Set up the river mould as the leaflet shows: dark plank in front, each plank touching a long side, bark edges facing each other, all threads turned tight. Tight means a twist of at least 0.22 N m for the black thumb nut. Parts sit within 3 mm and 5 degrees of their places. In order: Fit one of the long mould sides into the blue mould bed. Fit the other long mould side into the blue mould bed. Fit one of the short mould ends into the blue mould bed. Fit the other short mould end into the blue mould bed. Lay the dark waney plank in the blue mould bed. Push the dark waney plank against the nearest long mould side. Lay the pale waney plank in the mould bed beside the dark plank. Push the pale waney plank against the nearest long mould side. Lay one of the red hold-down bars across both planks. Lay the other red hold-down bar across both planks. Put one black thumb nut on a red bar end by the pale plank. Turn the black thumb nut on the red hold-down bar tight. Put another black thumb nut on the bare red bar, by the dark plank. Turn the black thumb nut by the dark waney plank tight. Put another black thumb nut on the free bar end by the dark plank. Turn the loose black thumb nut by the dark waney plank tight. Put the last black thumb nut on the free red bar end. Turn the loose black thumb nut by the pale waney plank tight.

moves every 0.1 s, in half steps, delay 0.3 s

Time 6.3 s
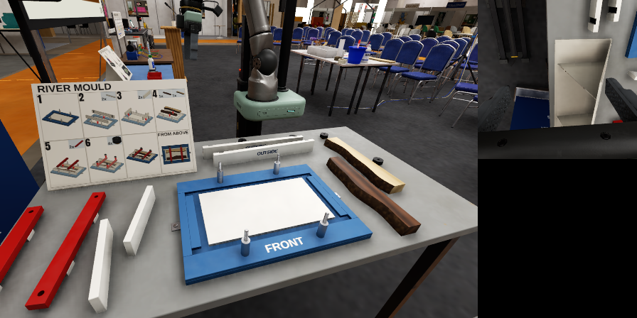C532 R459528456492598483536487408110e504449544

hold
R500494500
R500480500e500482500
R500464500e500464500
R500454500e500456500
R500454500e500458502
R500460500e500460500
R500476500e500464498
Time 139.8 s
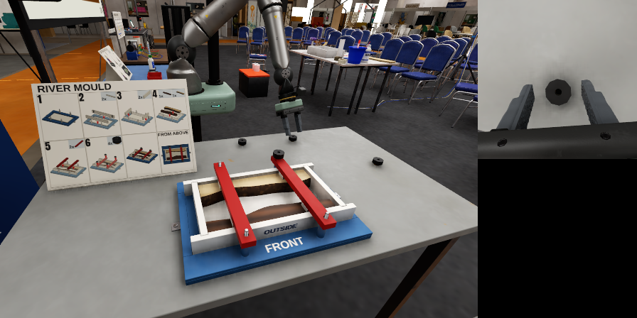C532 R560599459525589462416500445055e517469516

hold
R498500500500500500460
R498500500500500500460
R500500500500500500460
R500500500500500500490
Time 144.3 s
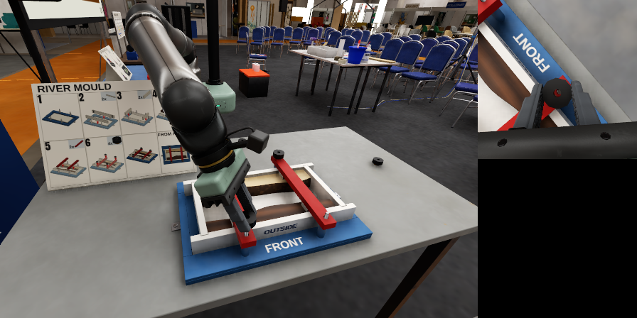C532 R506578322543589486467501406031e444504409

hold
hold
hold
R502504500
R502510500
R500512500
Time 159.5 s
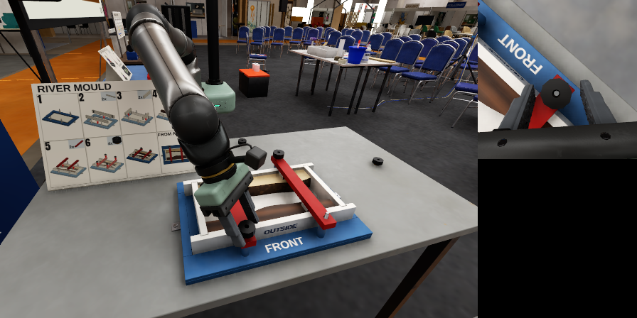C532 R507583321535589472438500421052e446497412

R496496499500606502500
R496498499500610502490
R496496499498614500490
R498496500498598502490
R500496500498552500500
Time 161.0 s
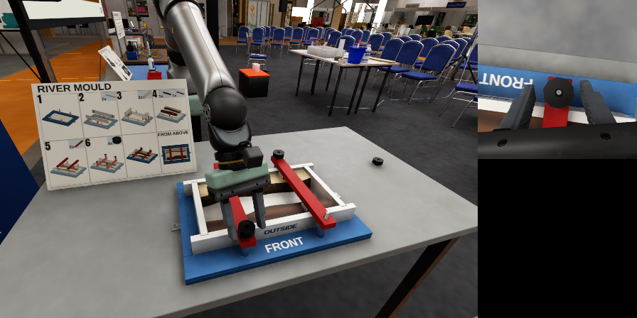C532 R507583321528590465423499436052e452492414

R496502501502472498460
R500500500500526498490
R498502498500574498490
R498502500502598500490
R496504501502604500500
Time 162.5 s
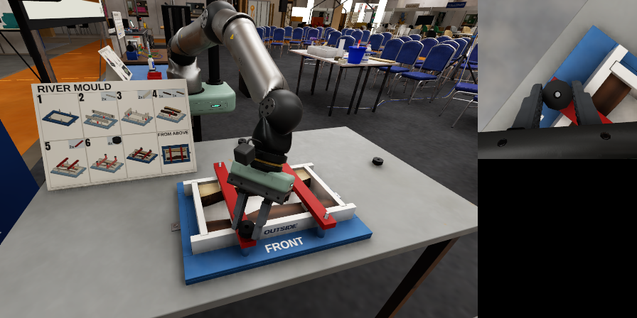C532 R505583321477589461414500550033e488500423

R502502502500390500500
R506502501502392500500
R504498499502396498500
R502496500500396498500
R502496500500394498500
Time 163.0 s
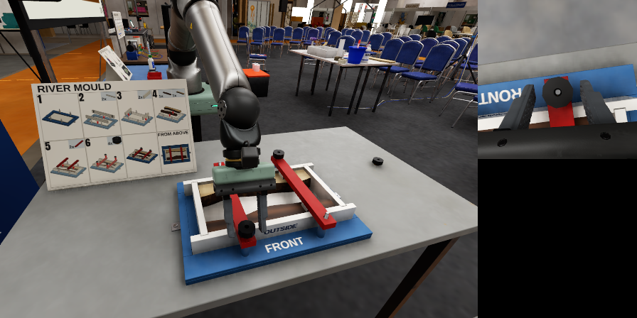C532 R506584321517590459409499459052e462488417

R500500500500410498460
R496502501501452496460
R500500502502504498460
R500500500500558500500
R498502498500592500500
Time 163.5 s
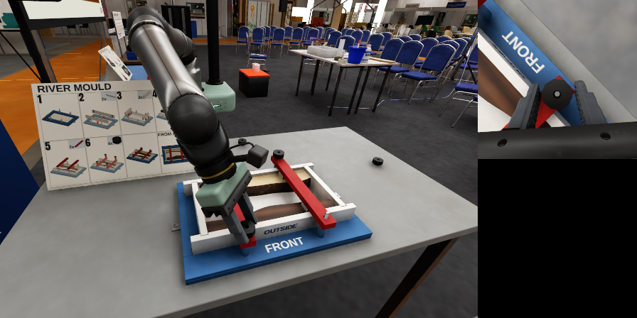C532 R507583321543589484466500406032e444506409

R498504500502602500500
R496504501502604500500
R496504501502606500500
R496502503502606500500e627504539
R496502503502610500500
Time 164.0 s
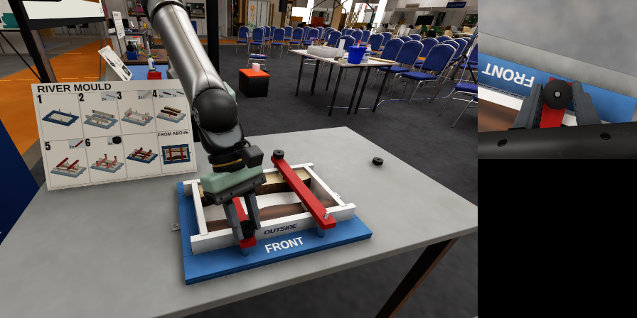C532 R506583321519589458410499456032e460488417

R496502503502616498500
R499502504500588498500
R501500504498538500520
R502502502500478500500
R502502500500422498500
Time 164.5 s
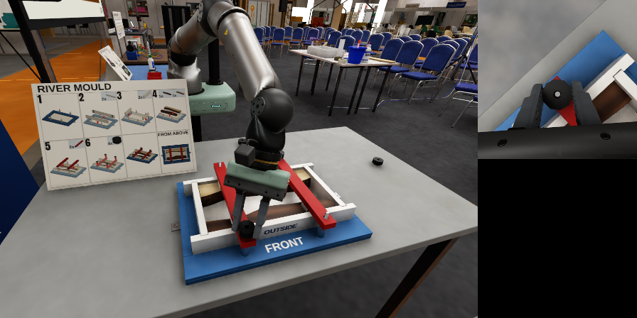C532 R505583321477589461413500549032e487499423

R500500498500394498500
R504498501500390500500
R506500501500392500500
R504500499500396498500
R502498500502396498500
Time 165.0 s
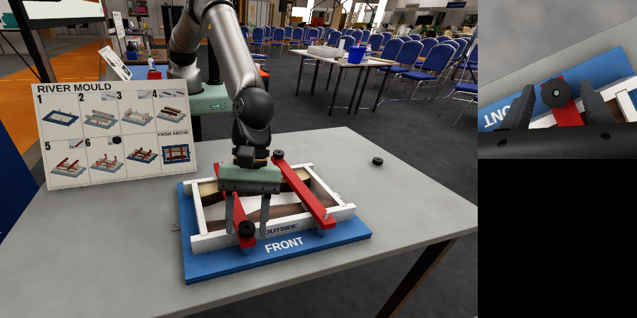C532 R506584321506589455401499486052e472488420

R502498500502394498500
R498498500500398498500
R496500499500434498500
R498502500500476498500
hold
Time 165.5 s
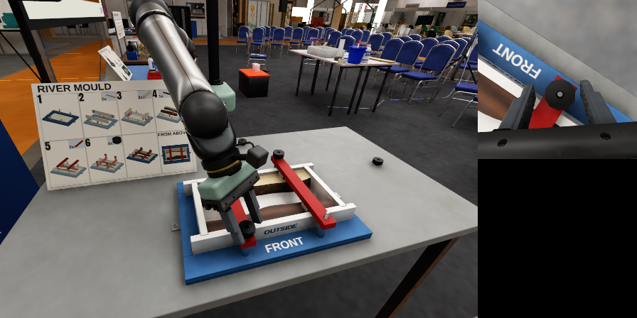C532 R507583322540589480457499410052e444503410

hold
hold
hold
R500498498502546500460
R499498496502590500460
R500498500500604502466
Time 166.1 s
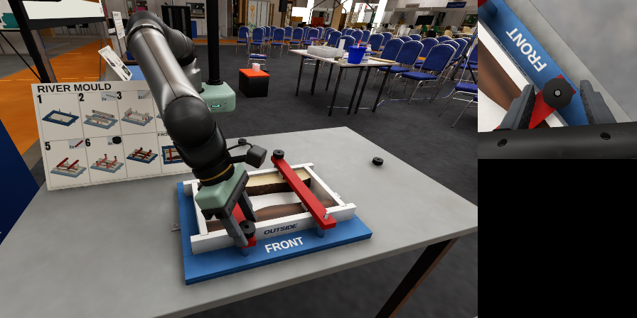C532 R507583322543589485467500406052e444506409

R498498498500604500500
R498500500500604500500
R496498501500606500500e630490541
R496498501500608500500
R496498501500612502500
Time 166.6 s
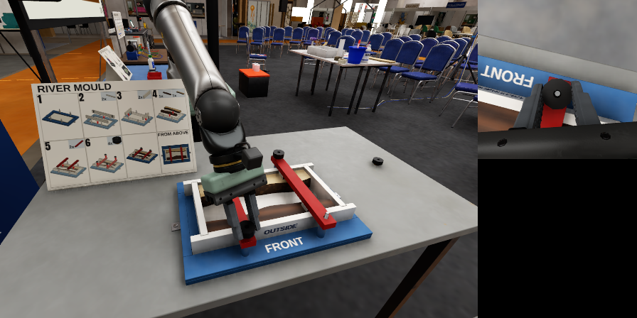C532 R506584321518589459408500460031e465488418

R498496502500598502500
R500496502498554502500
R500496500498496502521
R502496500500438500500
R502500500500400500500
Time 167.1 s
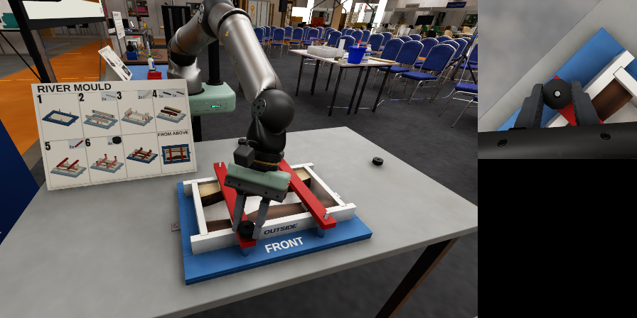C532 R505584321477589462414500551031e488500423

R502502502500388500500
R504502501500390500500
R506500501500394500500e358514455
R504498501500396498500
R502496500500394498500
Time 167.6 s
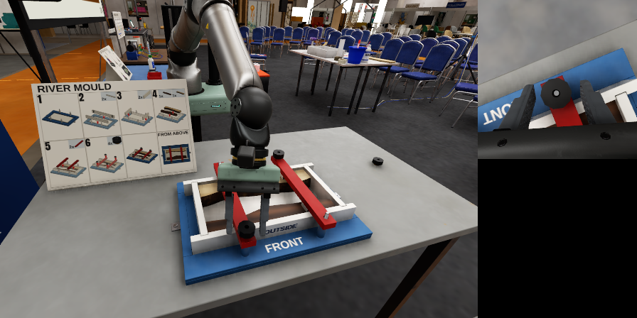C532 R506584321508589456402500482052e467487419

R502498500502394498460
R498500500502422498460
R496502501500466498460
R500500500500520498468
R500500498500570500500
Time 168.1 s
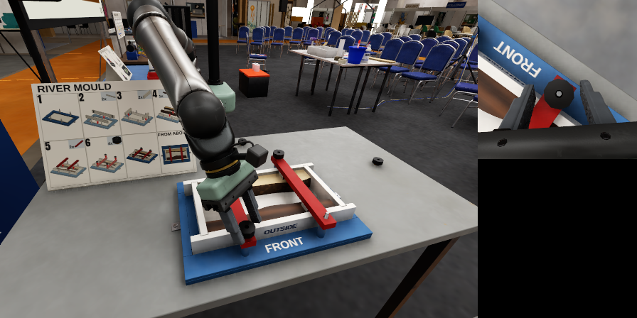C532 R507583321541589482459500409037e443506409

R498502498500598500500
R496502501500604500500
R496504501502604500500
R494504503502606500500
R494502503502608500500
